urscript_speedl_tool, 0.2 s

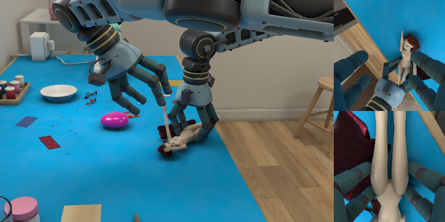R 79 401 818, 1 100 0, 84 0 -54, 39, tips 19 -27 131, 19 28 131, -19 26 131, -19 -25 130. L -23 267 689, 60 80 8, -73 51 45, 52, tips 19 34 131, 19 -34 131, -19 -34 131, -19 35 131. Camera 417, 2 39 92, 100 -4 0

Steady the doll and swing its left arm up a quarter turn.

speedl(in_tool([-0.071, 0.037, -0.003, 0.00, 0.00, -0.06]), a=5) # right
rq_move(199) # right
set_thumb([0.000, -0.026, 0.008]) # right
set_index([0.000, 0.036, 0.014]) # right
set_middle([0.000, 0.029, 0.018]) # right
set_ring([0.000, -0.037, 0.013]) # right
speedl(in_tool([0.000, 0.000, 0.000, 0.00, 0.00, 0.00]), a=5) # left
rq_move(136) # left
set_thumb([0.000, 0.000, 0.000]) # left
set_index([0.000, 0.000, 0.000]) # left
set_middle([0.000, 0.000, 0.000]) # left
set_ring([0.000, 0.000, 0.000]) # left
